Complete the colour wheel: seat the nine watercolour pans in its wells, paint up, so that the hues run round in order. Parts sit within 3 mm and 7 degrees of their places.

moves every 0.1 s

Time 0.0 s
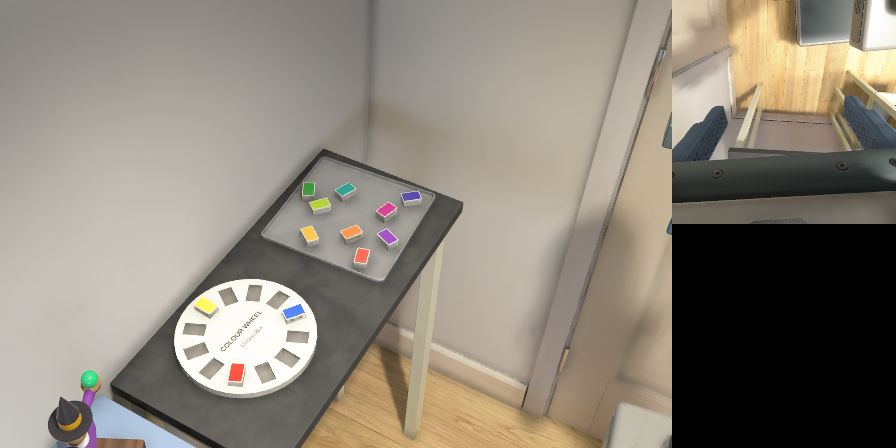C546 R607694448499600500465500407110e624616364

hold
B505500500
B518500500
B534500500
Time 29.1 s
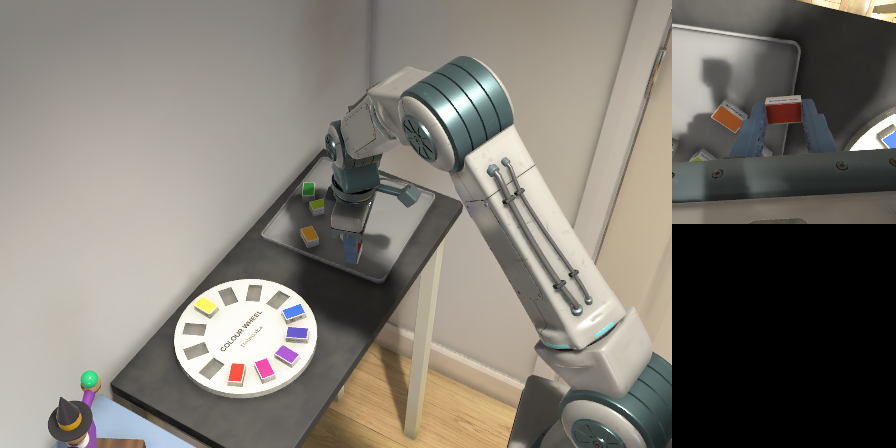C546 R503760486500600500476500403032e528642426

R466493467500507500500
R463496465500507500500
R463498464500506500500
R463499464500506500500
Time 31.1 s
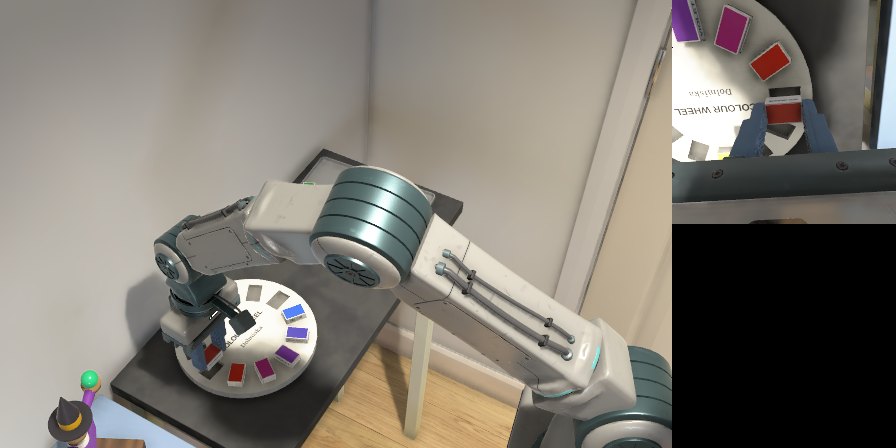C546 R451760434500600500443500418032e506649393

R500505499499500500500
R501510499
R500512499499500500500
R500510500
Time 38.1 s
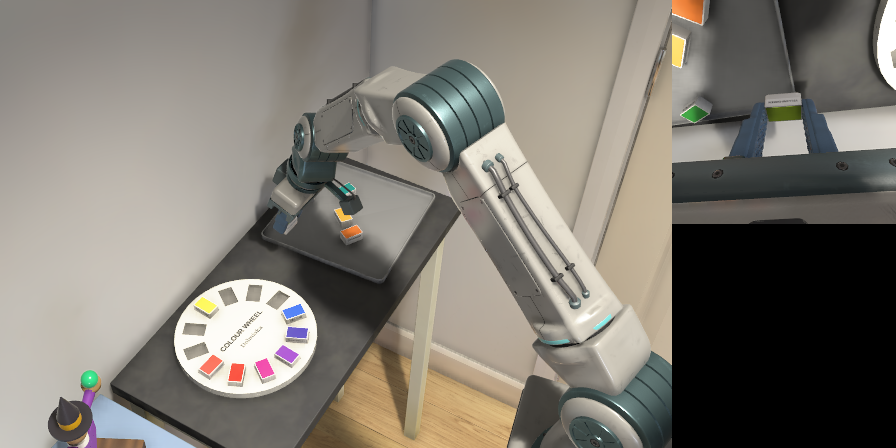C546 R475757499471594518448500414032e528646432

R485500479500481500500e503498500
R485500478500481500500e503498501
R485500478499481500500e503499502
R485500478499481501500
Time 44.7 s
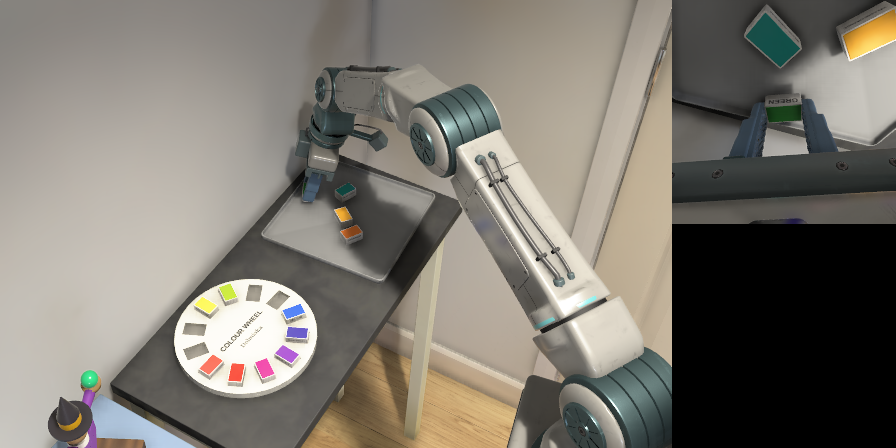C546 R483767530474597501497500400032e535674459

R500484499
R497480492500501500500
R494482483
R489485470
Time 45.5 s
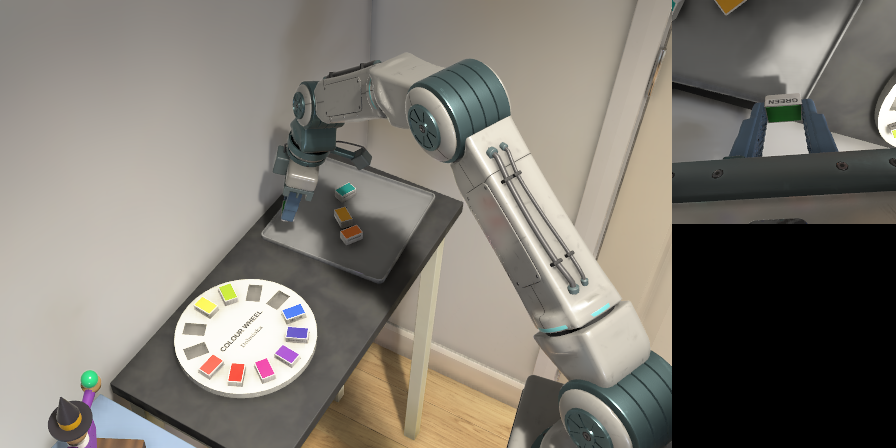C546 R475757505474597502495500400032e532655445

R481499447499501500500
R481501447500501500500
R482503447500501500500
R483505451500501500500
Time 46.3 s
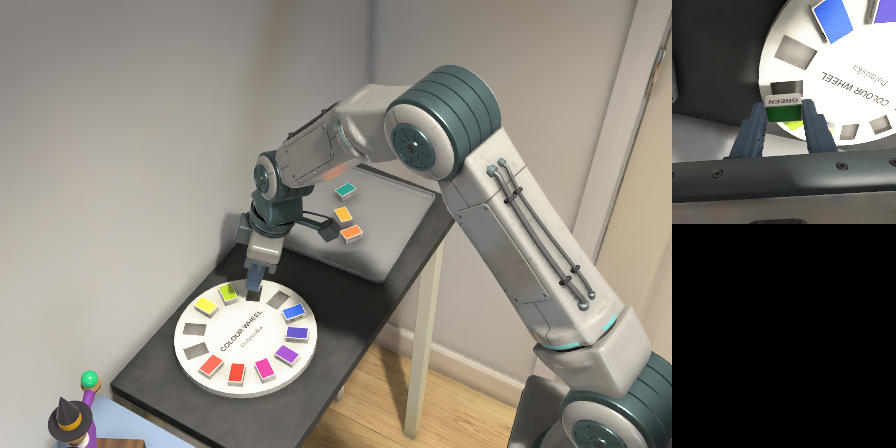C546 R464759471474597502492500400032e525644426

hold
hold
hold
R500506499501500499500
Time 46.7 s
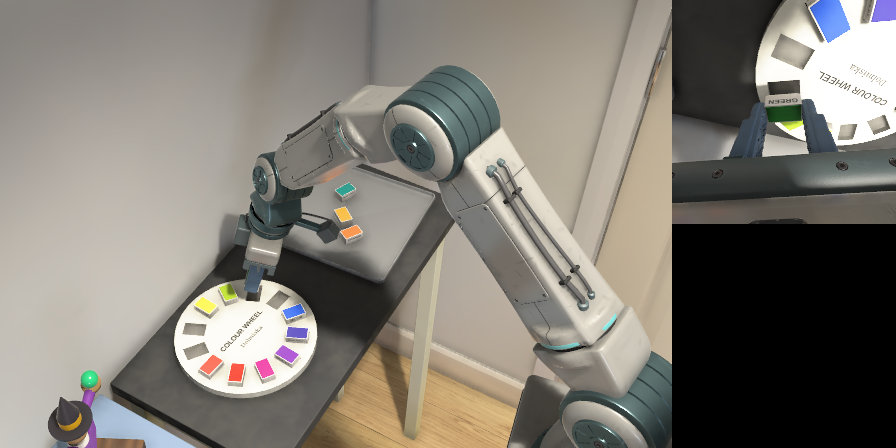C546 R464759471474597502492500400032e525644426

R500512498
R500514498
R500511500
R500508500
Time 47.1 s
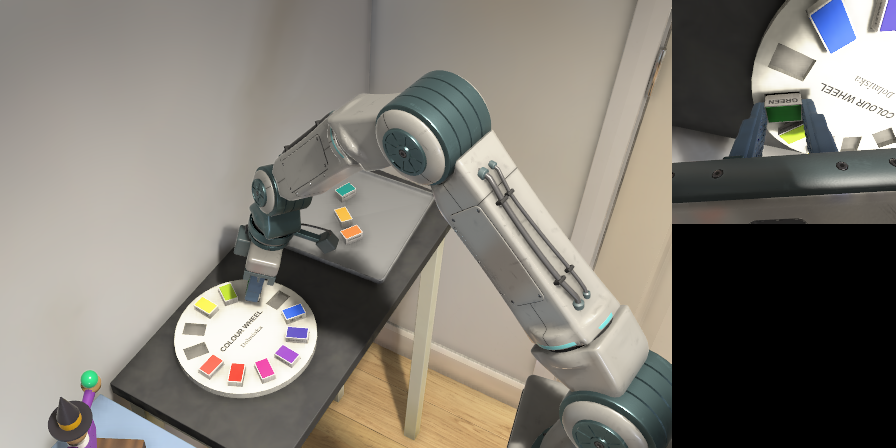C546 R463765470475597502492500400032e523646427

R500507500500501500510
hold
hold
hold
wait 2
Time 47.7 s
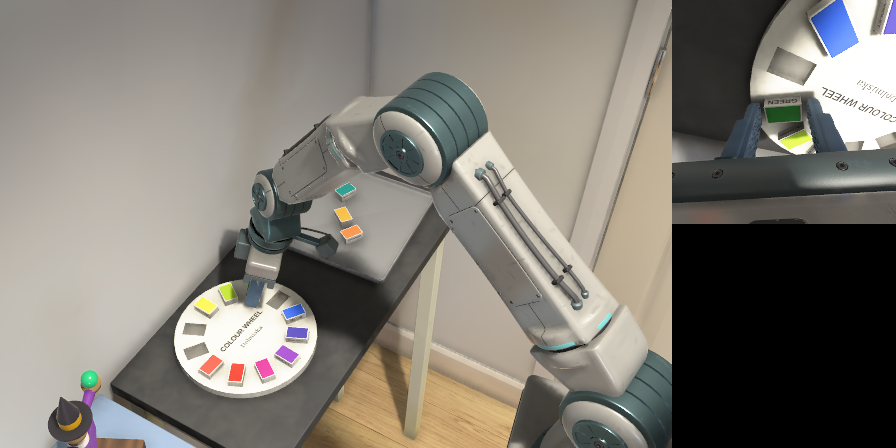C546 R463766470475597503491500400042e523647427

R500492500
R501484502
R504481507500504499500
R509484514499508497504
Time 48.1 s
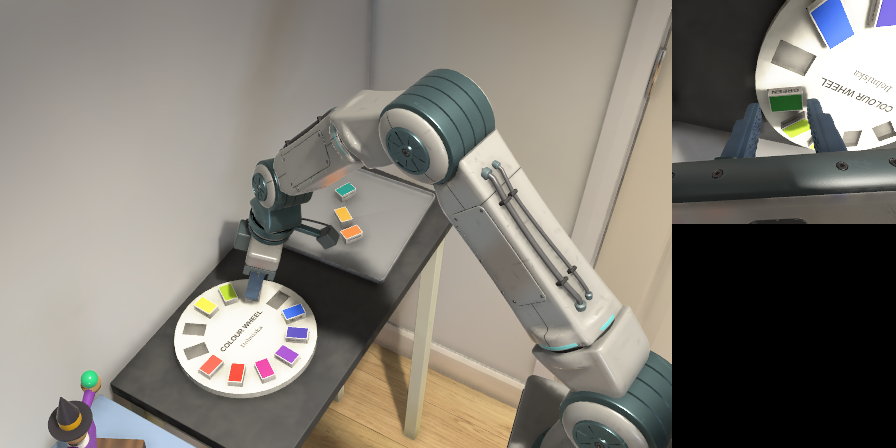C546 R464761472475597503489501401042e524645425

R516487524499512496500
R522489533499514495500
R526493540499515495500
R528497544499516495500
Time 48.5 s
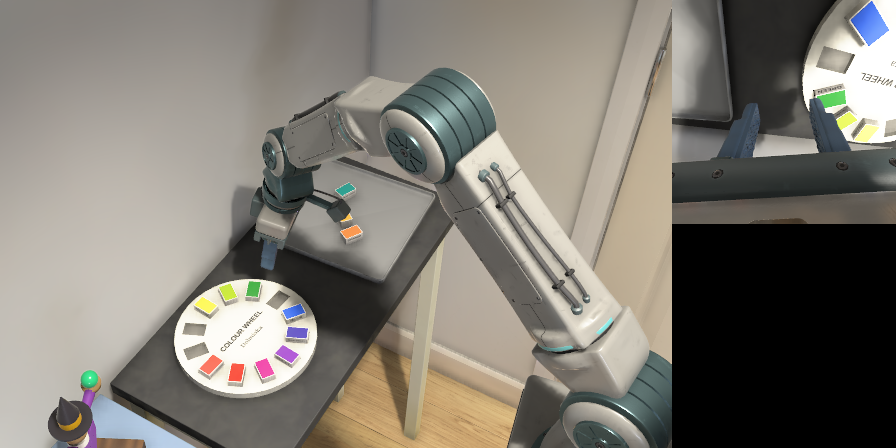C546 R472756484483598506470500404046e524645427

R529499545498516496500
R529500544498516496500e498516518
R529500544498516496500e497519519
R529501544498516496500
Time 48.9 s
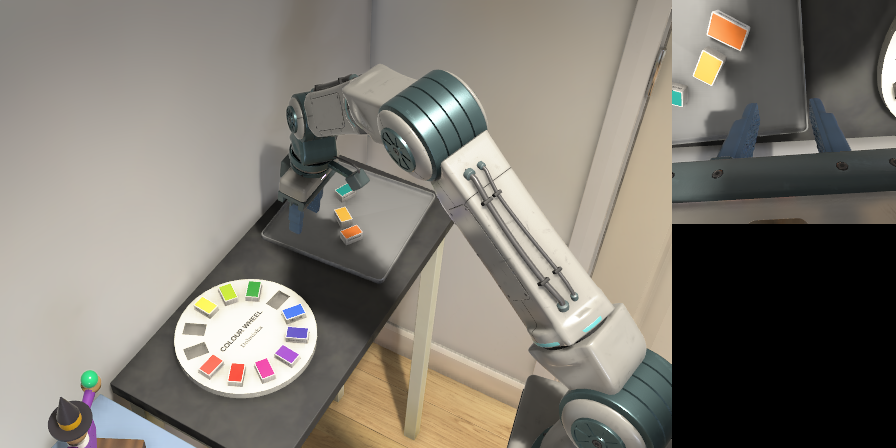C546 R484756503490599506449500414046e524652434

R529503544497515496500
R529505544497515496500
R526508540497516496500
R523509534497515497500
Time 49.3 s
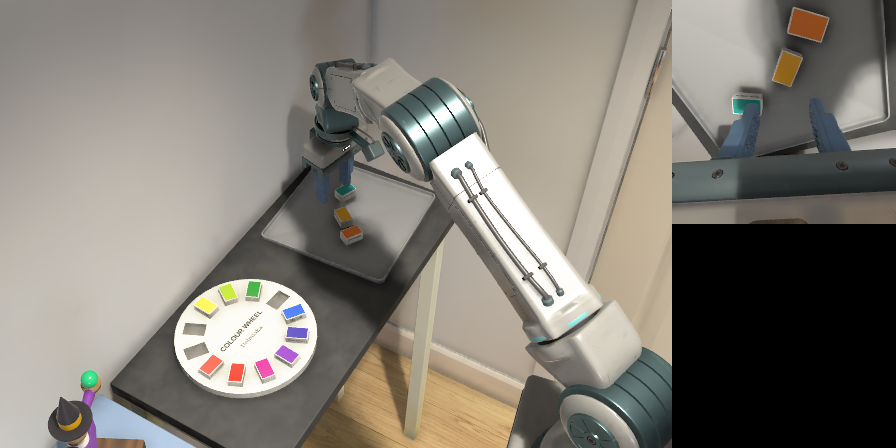C546 R496758522497600502431500428046e525663446

R516508524498512498500
R510506515499508498500
R504503506499504499500
hold
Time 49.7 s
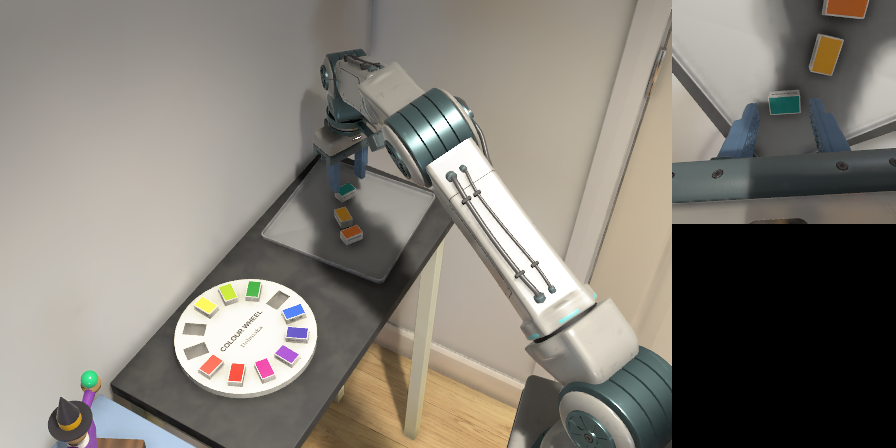C546 R501760529500600500422500437046e527671452

hold
hold
R498508501
R497515503
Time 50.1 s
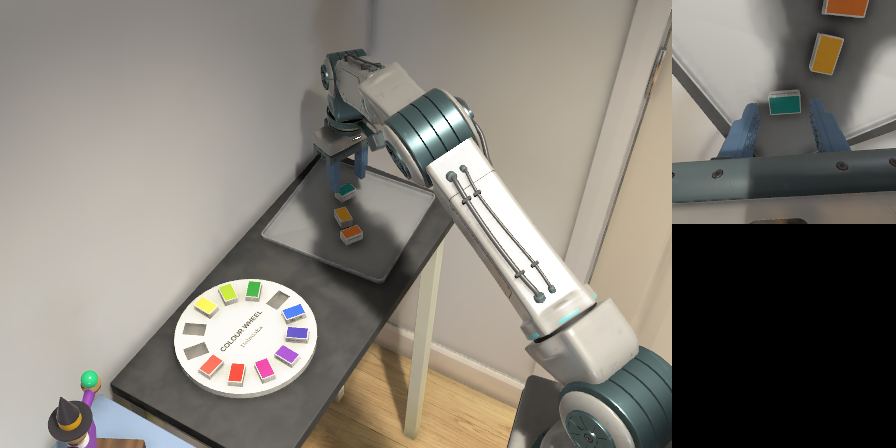C546 R501761529500600500422500438046e526672452

R498517502
R499513501
hold
R500502500
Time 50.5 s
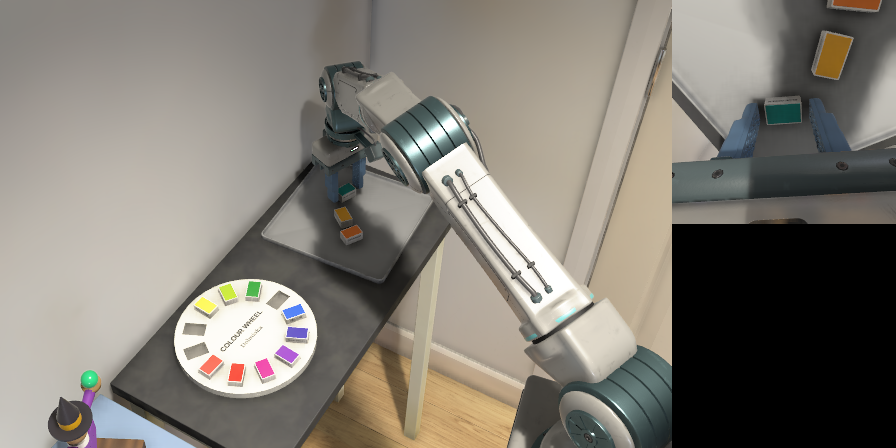C546 R500767530500600500422500438046e526675454

hold
R500500500500501500484
hold
hold
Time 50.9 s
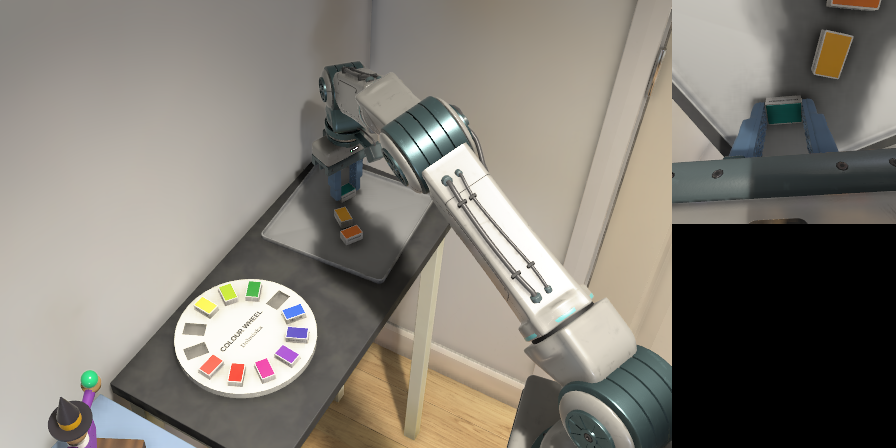C546 R500767530500600500421500438032e526675454

R501500500500499500497
hold
hold
hold
R499492500
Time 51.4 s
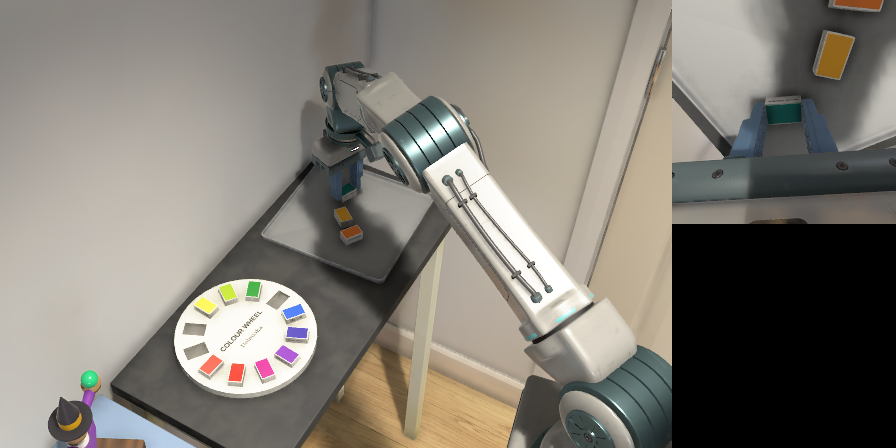C546 R500767530500600500422500438032e526675454

R499484498
R497480493501499500500
R494482485500498500500
R488485474500496500500
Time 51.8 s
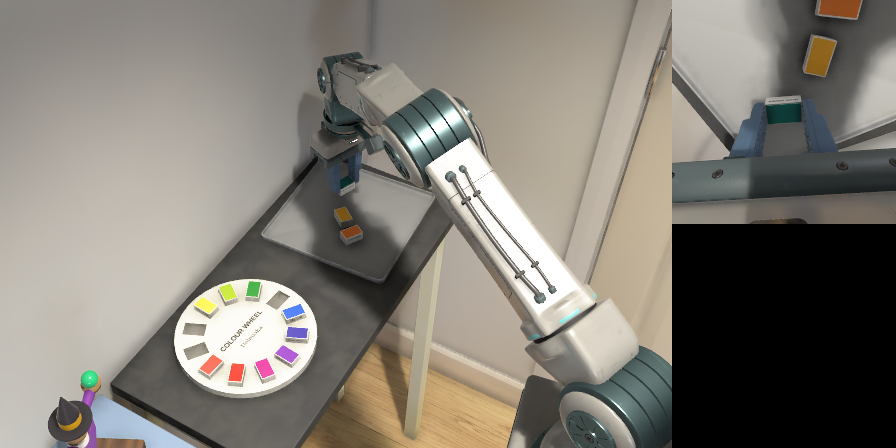C546 R499760527500600500423500437032e526669450

R483489464500495500500
R481493456500494500500
R480496454500494499500e487476468
R480498453500494499500e488479468
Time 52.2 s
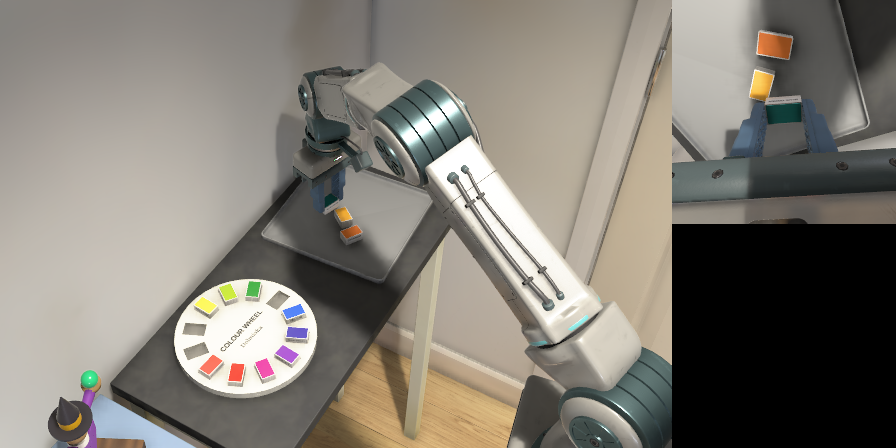C546 R492757510500600500428500430032e522658439

R479499452500494500500e490481470
R479499452499495500500
R479499453499495500500
R479502453500494500500
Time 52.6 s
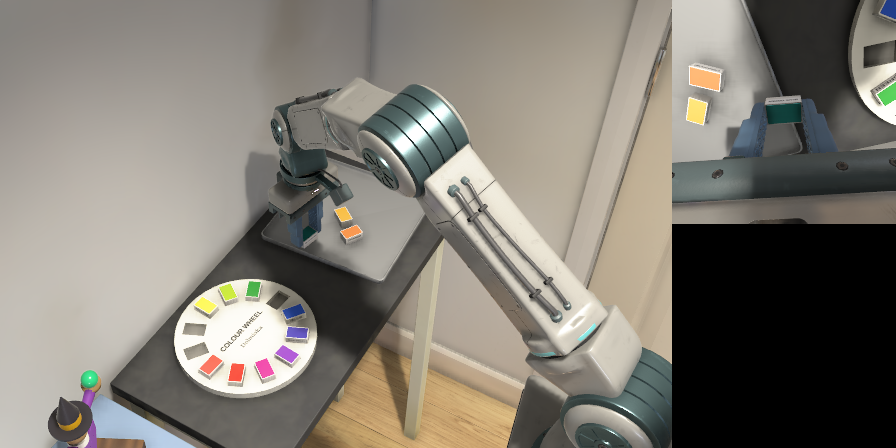C546 R483757489500600500434500425032e518651426

R479503454500494500500
R481505457500494500500
R483506462500495500500
R488505473499496500500
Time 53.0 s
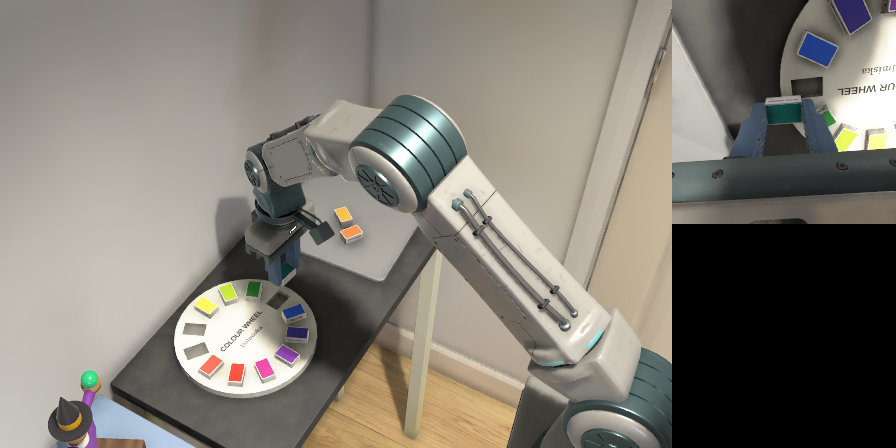C546 R475759471500600500441500419032e516647416

R493503484499497500500
R498502493
hold
hold
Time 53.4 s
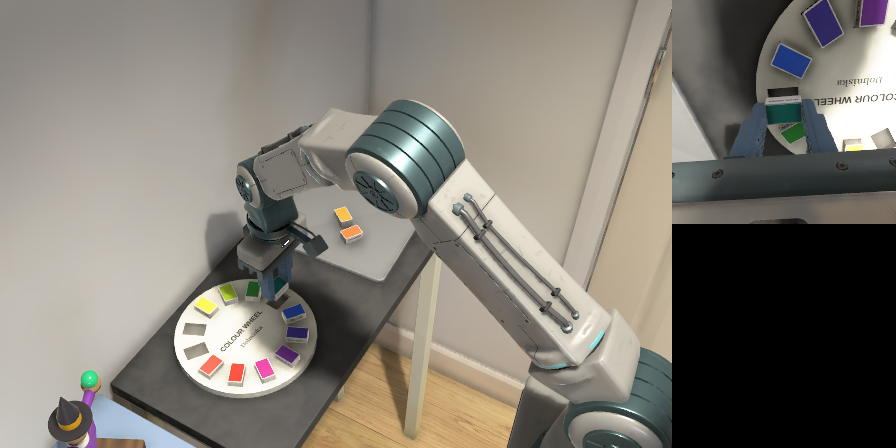C546 R473760467500600500443500418032e515646414

hold
R500506500
R500512500
R500513500
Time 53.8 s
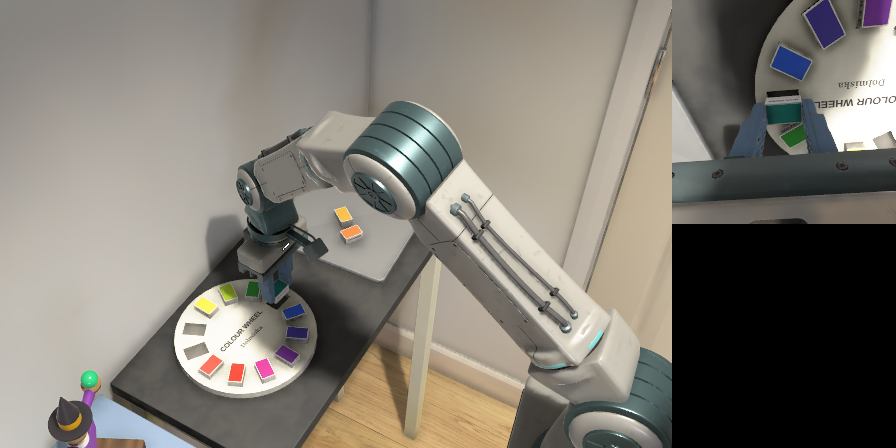C546 R473762467500600500443500418032e514647415

R500511500
R500509500
R500507500500500500510
hold
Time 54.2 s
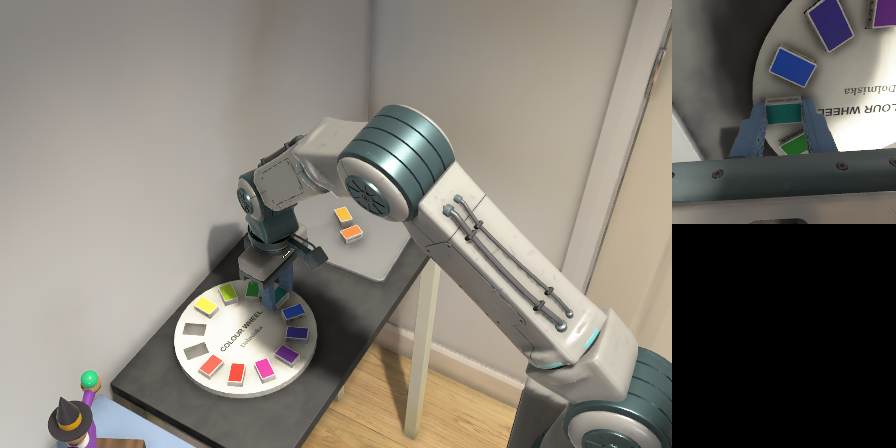C546 R473766467500600500443500418041e513650416

R500501500
hold
hold
hold
R500492500
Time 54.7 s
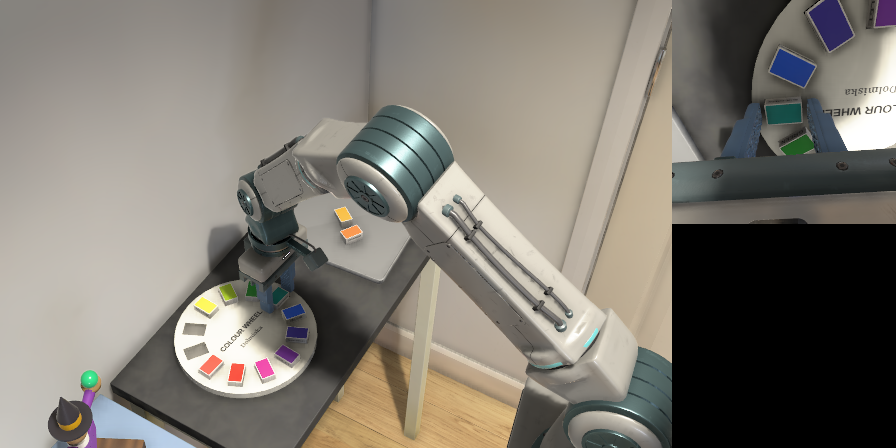C546 R473767467500600500443500418042e513650416

R501484501500501500500
R505481506500503500500
R511483512500506500504
R519487523500509500500
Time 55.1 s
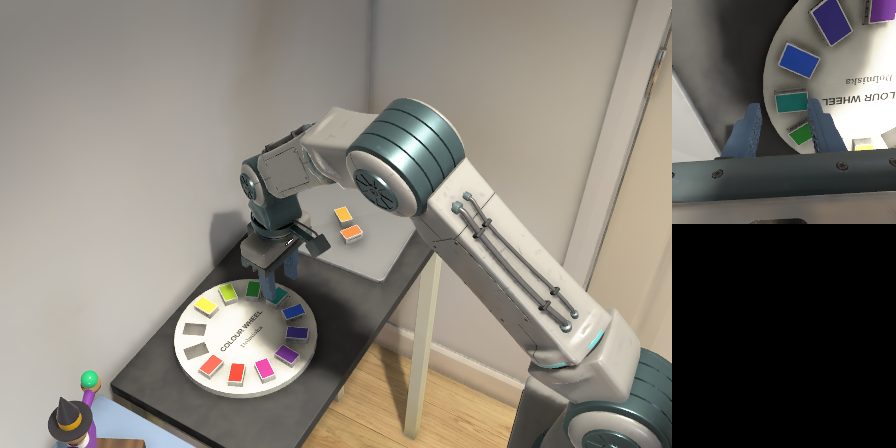C546 R475760469500600500439500421042e516646416

R527489531500511500500
R532493537500512500500e508501515
R533497539500513500500
R534501539500513499500
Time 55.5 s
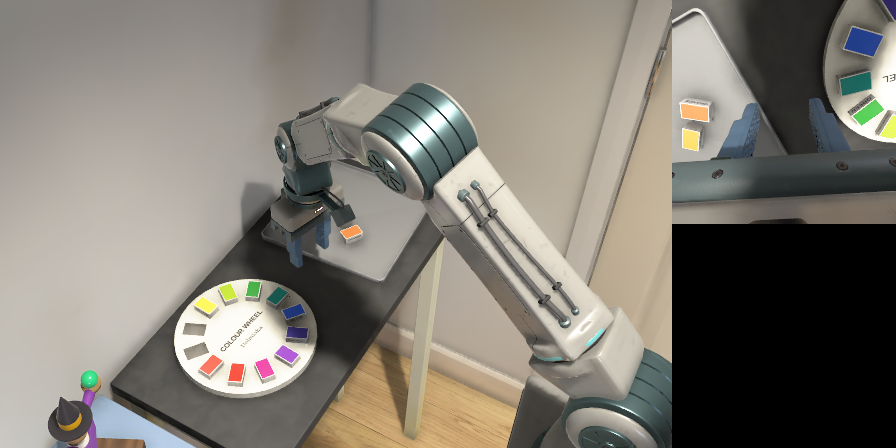C546 R487757484500600500427500432046e520646422

R534504540500512500500
R531507536500512500500
R527508531501512500500
R519506522501509500500
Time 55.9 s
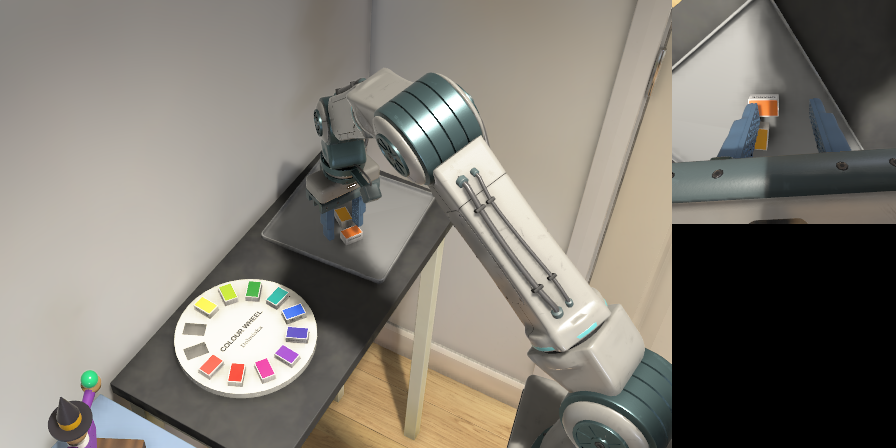C546 R500759499500600500415500447046e523651432

R512504514500506500500
R506502507500503500500
hold
hold
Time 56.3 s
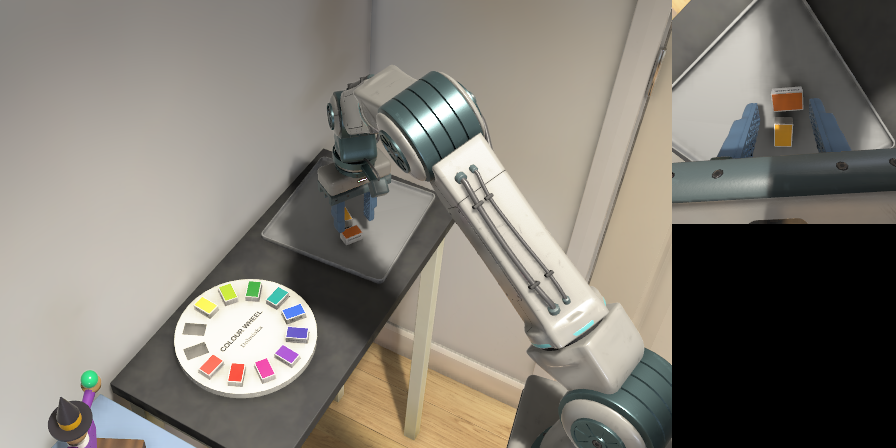C546 R504760503500600500413500451046e524652435

hold
R498509500
R497517500500501500500
R497519500
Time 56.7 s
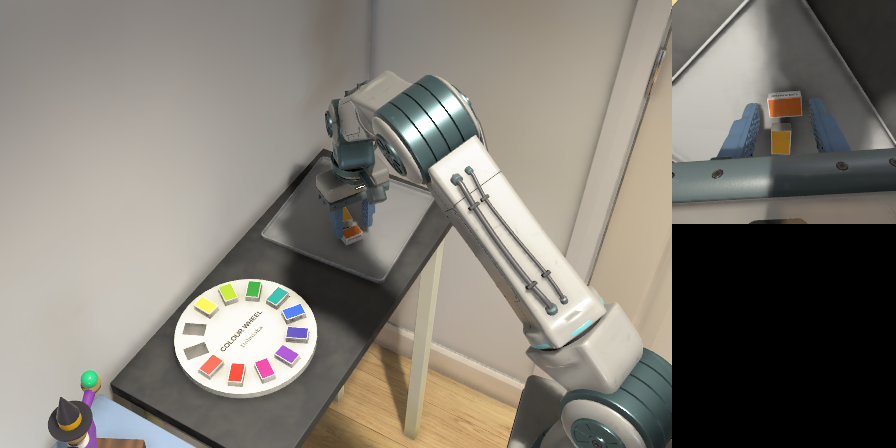C546 R503765503500600500412500452046e523654436

R498513500
R500507499
R500502500
hold
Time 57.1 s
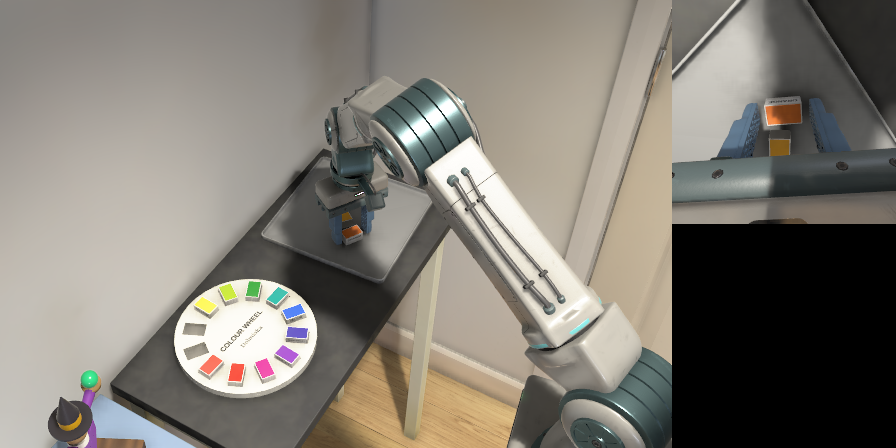C546 R503767503500600500412500452046e522656437

R500499500500500500484
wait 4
R500500500500500500497
hold
hold
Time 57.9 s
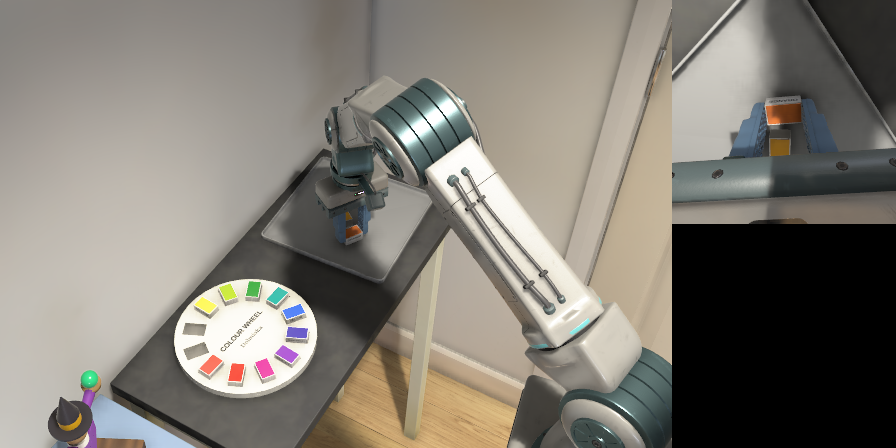C546 R503767503500600500412500452032e522656437

R499492500
R498484499
R494480494
R489483487
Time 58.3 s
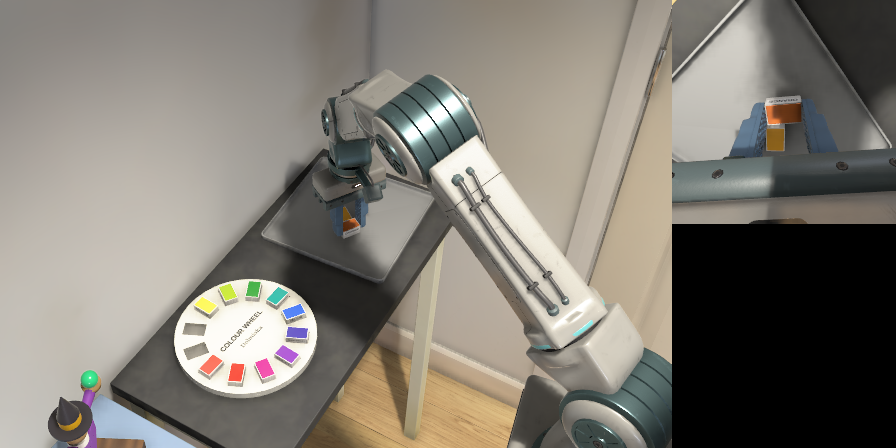C546 R502762502500600500412500452032e522653435

R479486478500501500500
R470489470
R464492464
R462496461500501500500
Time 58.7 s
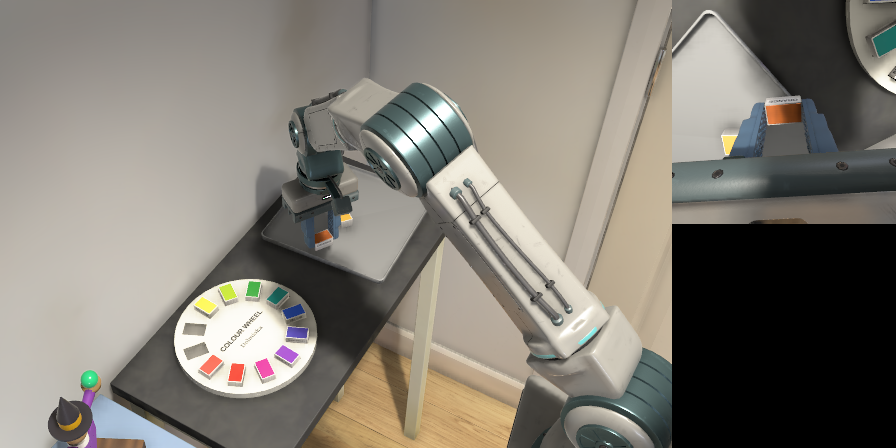C546 R488757488500600500412500453032e519649425

R461499460e483498470
R461499460500501500500
R461500461500501500500
R461500461500501500500
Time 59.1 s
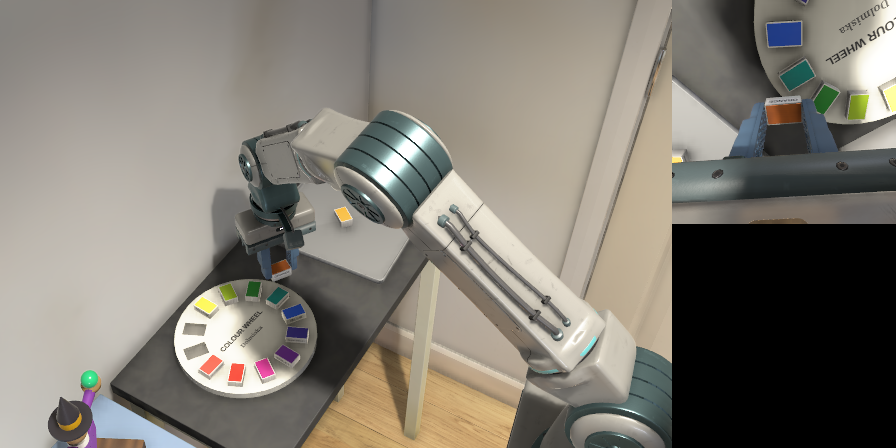C546 R474757473500600500411500454032e512649413

R461500461500501500500
R461500460500501500500
R461502460
R462504461500501500500
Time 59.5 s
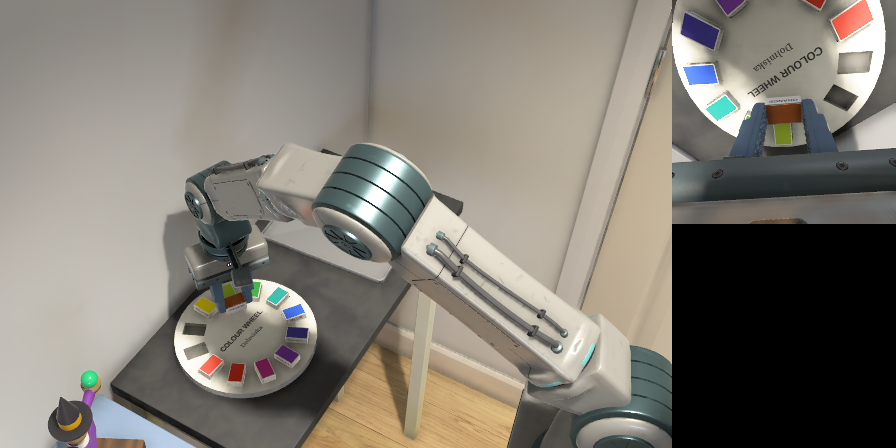C546 R456757454500600500410500456032e507651403

R465506464
R469506469500501501500
R478505478
R487503486
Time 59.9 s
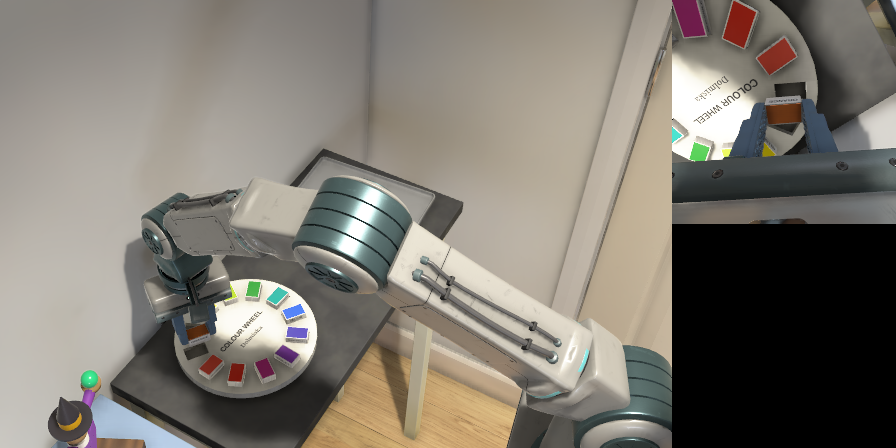C546 R445760443500600500410500457032e502655396

R494502494
hold
hold
hold
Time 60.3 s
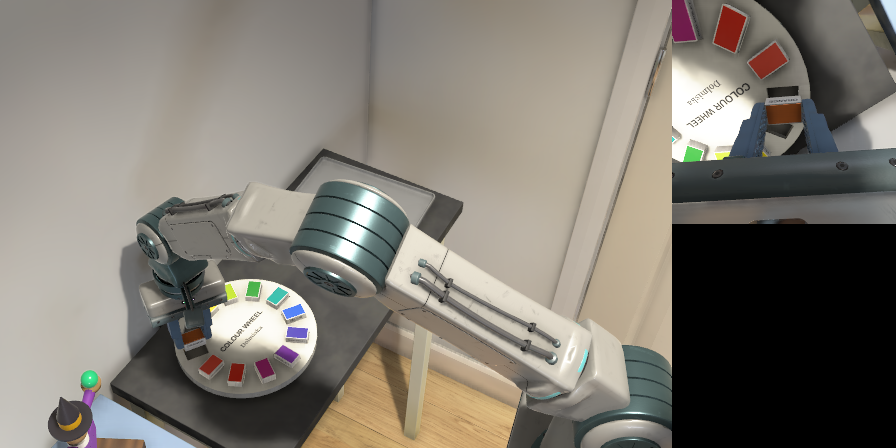C546 R444760442500600500410500457032e501656395

hold
R501505499499501500500
R502510499
R501513499
R500511500
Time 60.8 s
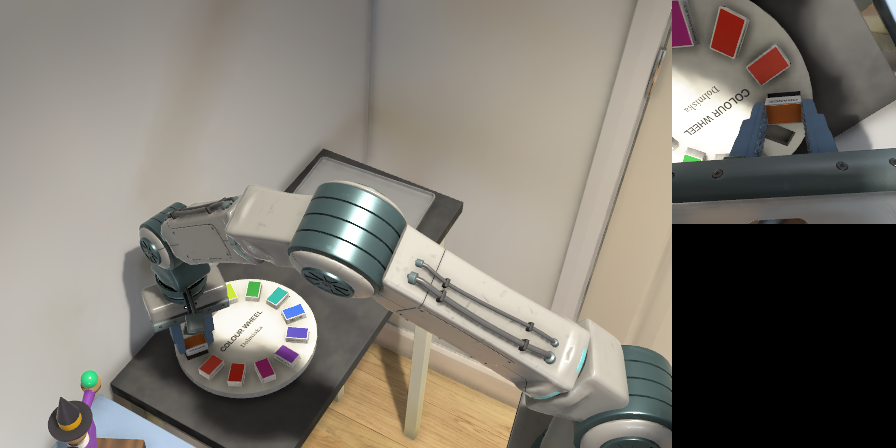C546 R444763442500600499409499458032e500657396

R500509500
R501506500500500499510
R501503500
hold
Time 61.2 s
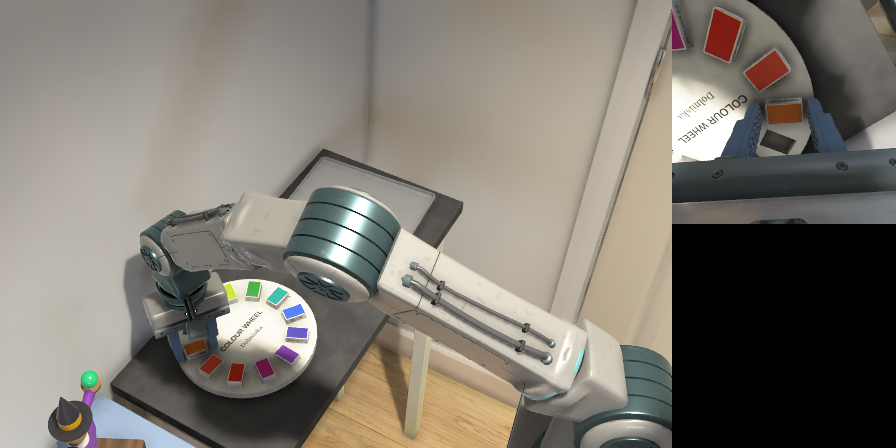C546 R444766441501600499409500458042e499659396

hold
R500492500
R501485501
R505481506501501501500
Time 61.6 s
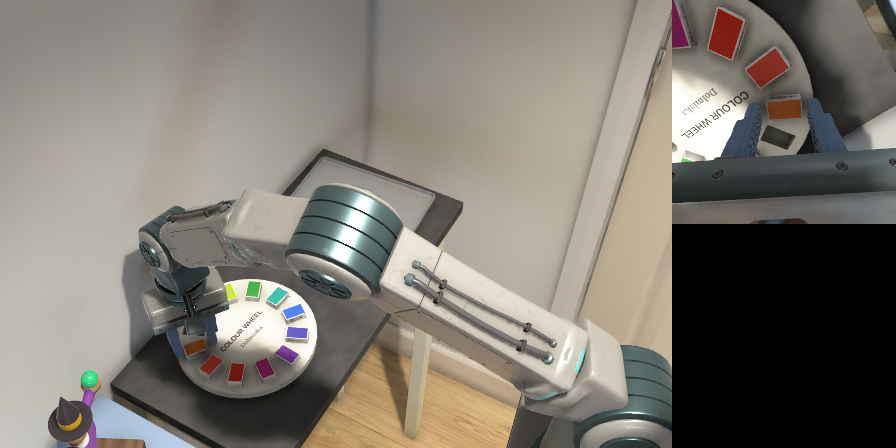C546 R444763442501600499409500458042e500657396

R510484513501501501492
R518486523502500501500e509489506
R525489532502500501500e510490510
R530492538502501501500
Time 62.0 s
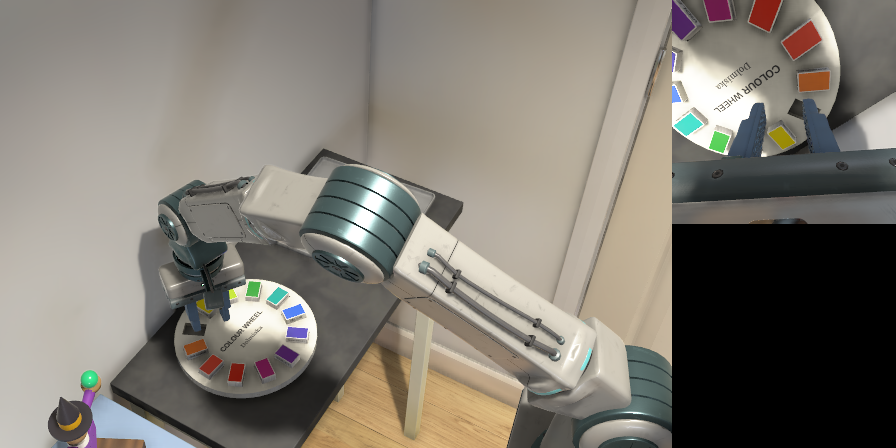C546 R450758449499600501409500458034e504652398

R532496540502501501500
R533499541503501501500
R533500541503500501500
R533500541503500501500
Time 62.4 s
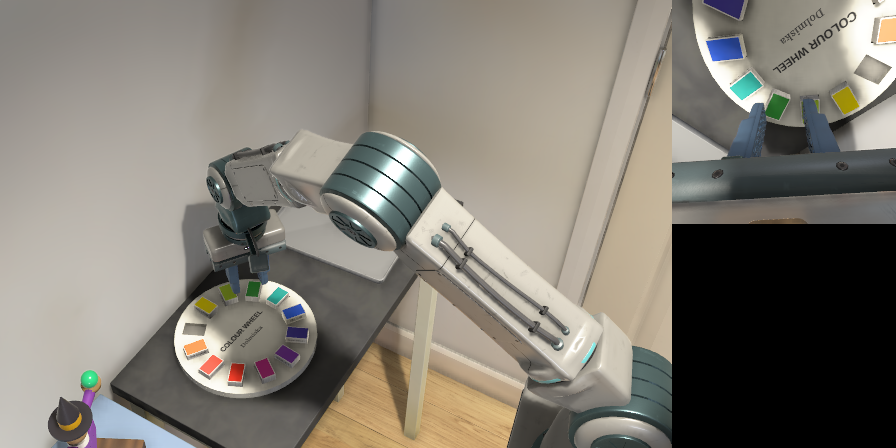C546 R465756468497600505409500459034e509649407

R533500542
R532499541503501501500
R532500541503501501500
R533500540503501501500
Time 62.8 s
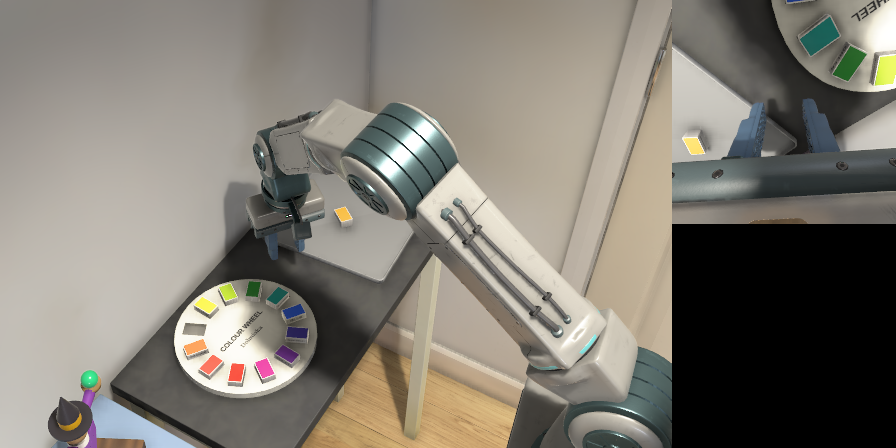C546 R476756483496600509408500460034e515649417

R533500541
R533502541503500501500
R532505540503500501500e510507524
R530508536503501501500
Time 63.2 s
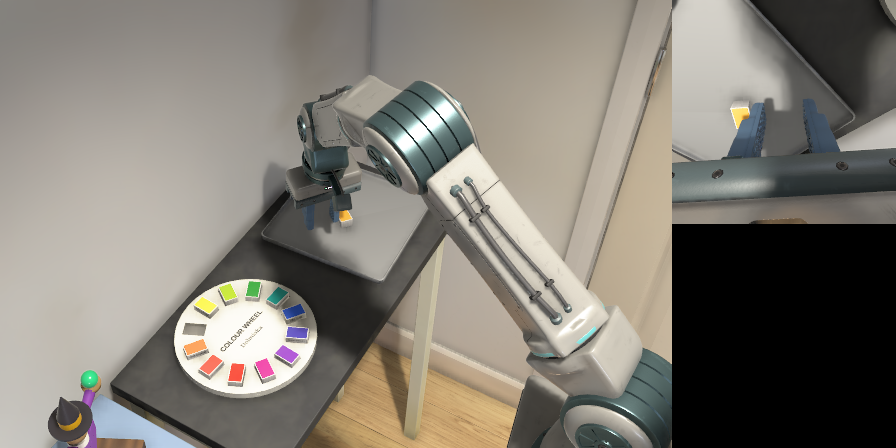C546 R492757503494599513408500460034e520650428

R526509532
R519507523502501501500
R512504514
R504502506
